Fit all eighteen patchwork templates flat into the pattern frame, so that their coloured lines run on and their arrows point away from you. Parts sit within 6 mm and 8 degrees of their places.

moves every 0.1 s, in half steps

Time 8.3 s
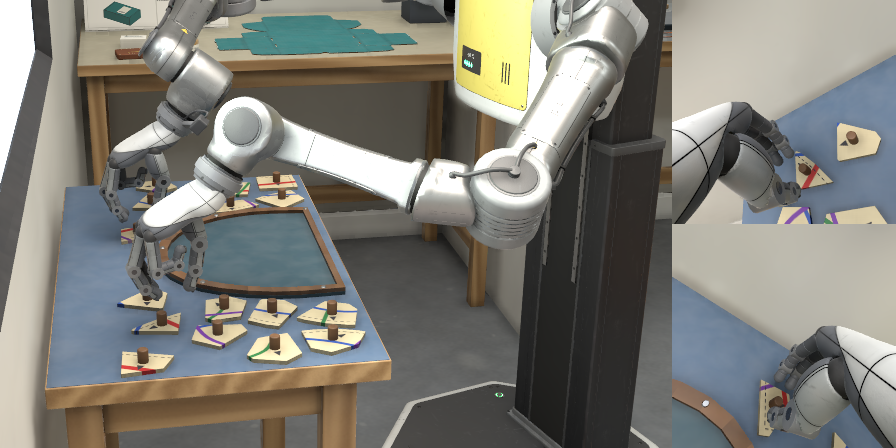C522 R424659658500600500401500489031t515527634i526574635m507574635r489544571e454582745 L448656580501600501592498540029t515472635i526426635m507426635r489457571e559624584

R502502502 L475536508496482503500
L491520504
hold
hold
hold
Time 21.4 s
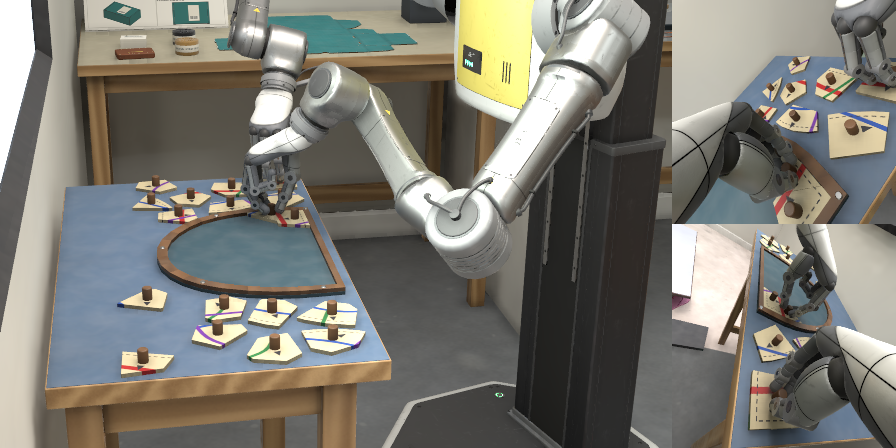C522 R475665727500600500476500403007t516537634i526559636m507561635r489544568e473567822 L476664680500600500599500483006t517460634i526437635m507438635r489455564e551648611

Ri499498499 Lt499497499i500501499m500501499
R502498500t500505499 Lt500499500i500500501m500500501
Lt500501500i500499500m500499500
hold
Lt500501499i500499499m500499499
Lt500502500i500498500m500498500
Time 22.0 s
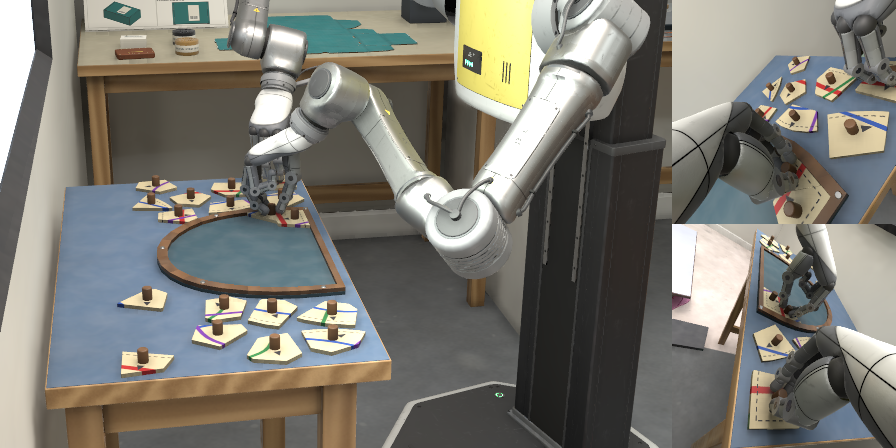C522 R475665727500600500476500403007t516537634i525559635m507561635r489545566e473567822 L476664680500600500599500483009t517461634i526435635m507437635r489455564e551648611

R504490499 L502492500t499505500i500494500m500494500
R504476499 L504478499t499509500i500492500m500491500r500501503
R503462495500502500500 L503466495502502502500t498509500i500492500m500491500r500501505
R506454487500504500500 L504460489500504502500i500496500r500501505
R509456470500510500500 L508462474500510500500m500498500r500501504
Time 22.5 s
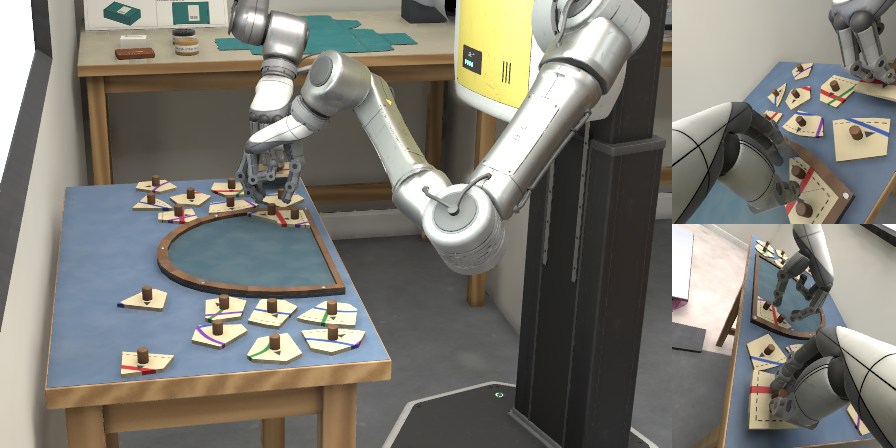C522 R475658725500600500474500403007t516537634i525559635m507561636r489545566e474564823 L477658679499600500598501481029t515471634i526426635m507426635r489456569e549646610

R510464452502520500500 L513468457500516500500
R513476427502530500500e445518432 L517478434500524500500t500501500
R517486403500540500500e427538395 L521488413500532500500r500500501
R520494385500548502500t500505499r500500499e416556357 L524494396502538500500
R522496372500552502500t500506498m500497498e420566323 L529498387502542500500
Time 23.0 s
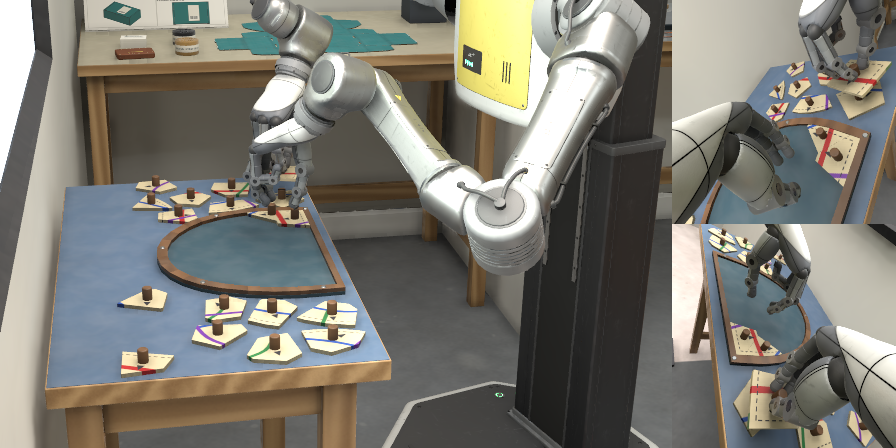C522 R479654703501600501445501417007t516537634i526559635m507561636r489545565e461570803 L481654659499600500590500456029t515472634i526426635m507426635r489456571e560638593

R523496368498556502500t500506498r500500498e435566302 L530498381500544498500
R525498366498556502500t500506498e457560294 L529498379500546498500
R527500365500556502500t500505499 L529500379502546500500
R525500368500556502500 L530500381502546500500
R525498368501556504500 L529498379500546500500
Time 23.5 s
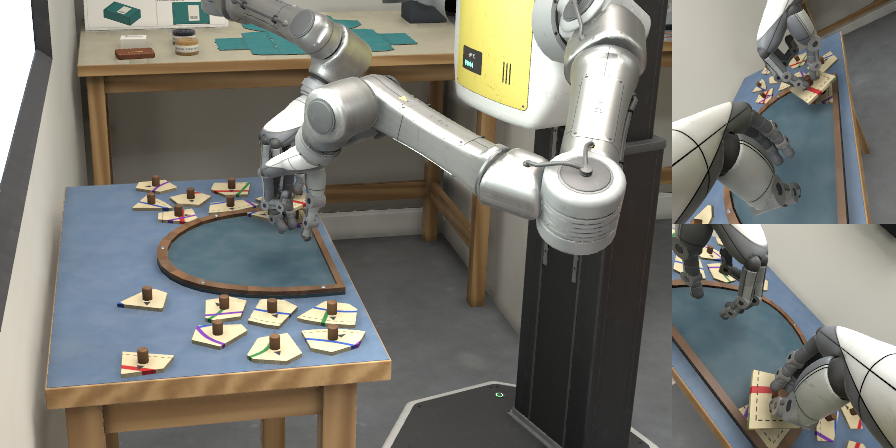C522 R484654669501600500412501453007t516538634i526559635m507561635r489545564e453584753 L489654629500600500565500424029t515472634i526426635m507426635r489456571e581621574

R525500368501556504500e543518316 L528496381500546500500
R525500368500556502500e562494321 L526496382500544498500
R524498370500556502500e574470333 L526496384500544498500
R523500376500554502500e585460347 L528498383500546498500
R520504383498550502500e594466364 L528500383500546498500
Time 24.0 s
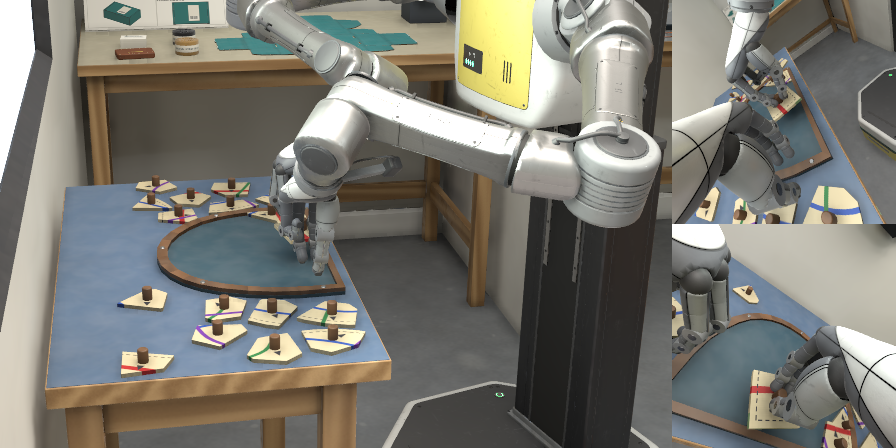C522 R490654639501600501400501496007t516538634i526559636m507561635r489545564e469582709 L496654601499600500534500406029t515472634i526426635m507426635r489456571e587610569

R516510398498544502500e588490391 L527500388500544498500
R514518418498536502500 L526504394500542498500
R510524443498526500500 L522510409498538498500
R506524464496516501500 L518518428498530498500
R503518483 L513522449498522498500
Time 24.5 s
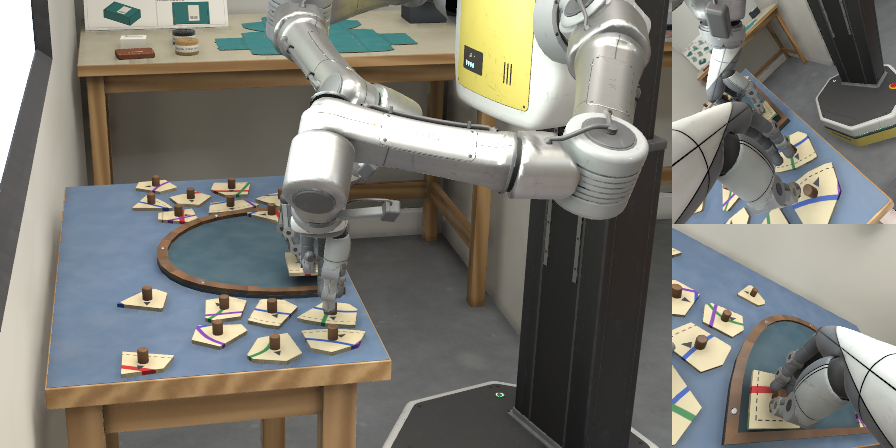C522 R493659619500600501403500525007t516538634i526559636m507561635r489545564e488584689 L502656576499600501500501400029t515472634i526426635m507426635r489456571e583607569

R501510496498502500500 L509524468497514496500
Rm499498499 L505518485
R501498504t500504499r500500501 L503508495498502498500
hold
Rt500504499
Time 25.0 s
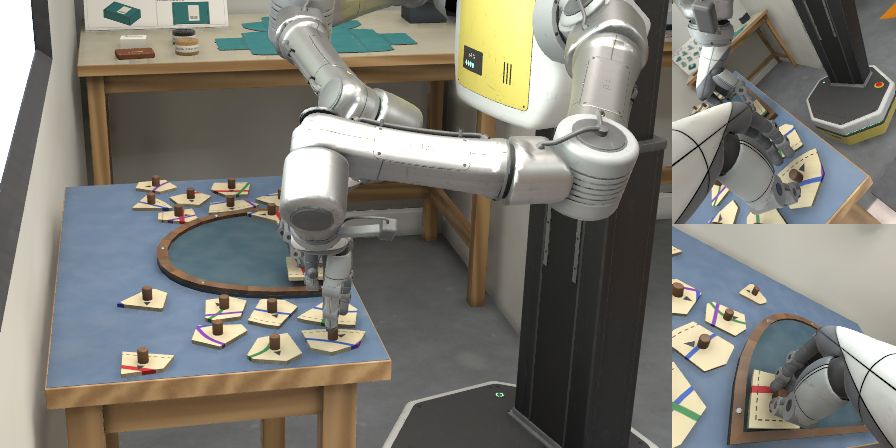C522 R494660618500600501403500526007t516538634i526559635m506561635r489545565e489585689 L503660571500600501494501400029t515472634i526426635m507426635r489456571e580608569

Rt500504499 L501498504
hold
hold
R499498506 L499498506
hold
hold
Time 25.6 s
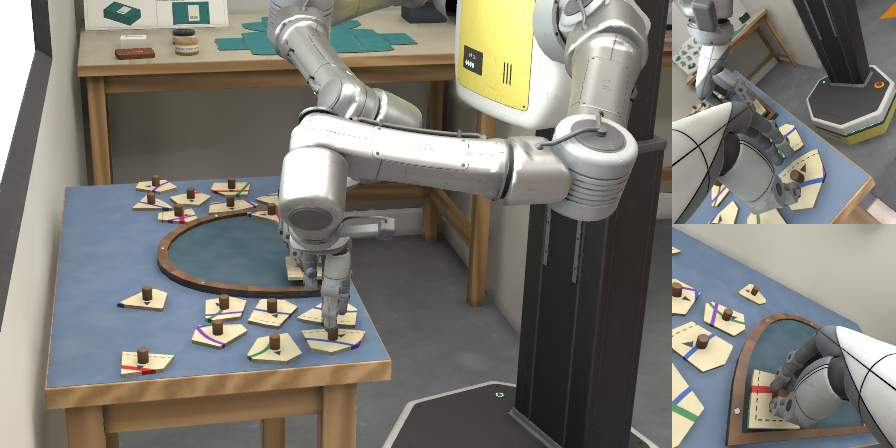C522 R493660619500600501403500526007t516538634i526559635m506561635r489545565e488585689 L503660571500600500494500400029t515472634i526426635m507426635r489456571e580608569

R501498504 L501496504
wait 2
R500498502498498500500 L502504502t501497500i499504500m500504500
R498498500498494500500t500505499m500498500r500500501 L502514502498500500500t501496500i499505500m500505500
R498504500498494500500t500505499 L502520502t501496500i500505500m500505500
R500512502t500504499 L500520502t501496500i500505500m500505500
